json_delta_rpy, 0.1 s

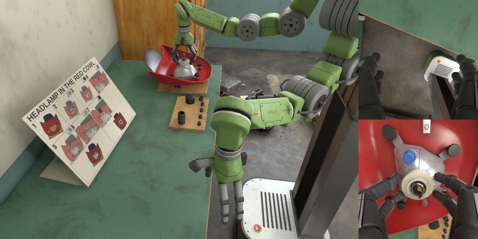R 590 -312 98, 0 0 -100, -100 -1 0, 54, tips 19 -35 146, 18 35 146, -18 35 146, -18 -35 146. L 362 506 125, 0 0 -100, 36 -93 0, 126, tips 18 74 147, 18 -74 147, -18 -74 147, -18 74 147. Base. Camera 386 979 730, 14 -78 -61, -99 -17 -2

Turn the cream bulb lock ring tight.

{"right": {"position": {"x": -0.7, "y": -0.7, "z": -0.1}, "rotation": {"roll": 0.0, "pitch": 0.1, "yaw": 11.1}, "grip": 0.44}}
